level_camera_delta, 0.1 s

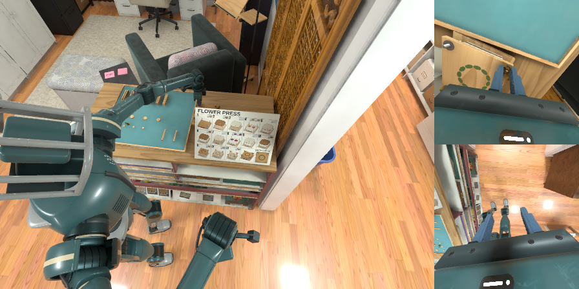R 15 709 89, 0 100 0, 20 0 -98, 58. L -98 1020 928, 0 100 0, 2 0 100, 15. Base. Camera 1952, 1 85 52, 100 -1 0

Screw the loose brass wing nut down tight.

R500500500 L500500499500554500499 B500500500
